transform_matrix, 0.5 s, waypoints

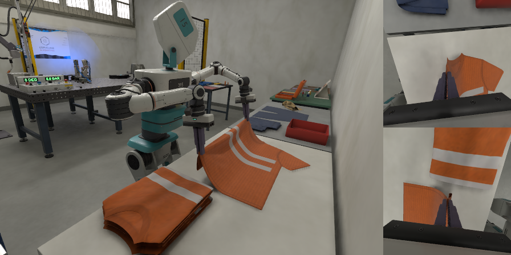R 417 -226 956, 17 0 -99, -98 4 -17, 6. L 439 406 956, 23 -1 -97, 97 -4 23, 4. Base. Camera 772 -935 1349, -47 82 -34, 86 51 5
right matrix: -0.041 -0.985 0.168 0.417 -0.999 0.041 -0.003 -0.226 -0.004 -0.168 -0.986 0.956; gripper: 0.006
left matrix: 0.037 0.973 0.229 0.439 0.999 -0.036 -0.008 0.406 0.001 0.229 -0.973 0.956; gripper: 0.004
base: 0.000 0.000 0.000

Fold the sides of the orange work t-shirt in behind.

right matrix: -0.036 -0.980 0.197 0.382 -0.999 0.036 -0.006 -0.225 -0.001 -0.197 -0.980 0.922; gripper: 0.005
left matrix: 0.036 0.980 0.195 0.404 0.999 -0.035 -0.009 0.407 -0.002 0.195 -0.981 0.921; gripper: 0.000
